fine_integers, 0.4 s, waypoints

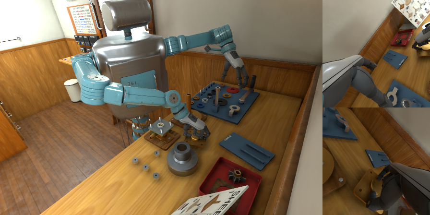R 515 104 872, 0 -1 -100, 76 65 0, 21, tips 16 21 107, 18 71 108, 6 44 63. L 445 357 1052, 0 0 -100, -100 0 0, 96, tips 15 12 123, 24 -106 124, 6 -106 125. Base. Camera 959 -231 1397, -78 33 -54, 44 89 -9
51469,10385,87184,13084,28512,-67,2113,1625,2146,10714,1788,7077,10807,621,4442,6297,44453,35678,105198,22139,-22240,15,9600,1465,1207,12303,2410,-10593,12424,636,-10627,12512,0,0,0

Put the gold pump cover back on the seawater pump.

50518,9441,91569,13453,28341,-67,652,1843,4347,9834,2090,5106,9788,622,4532,6279,44421,35667,105196,22140,-22240,14,9600,1470,1209,12318,2417,-10539,12432,632,-10648,12509,11,-19,0
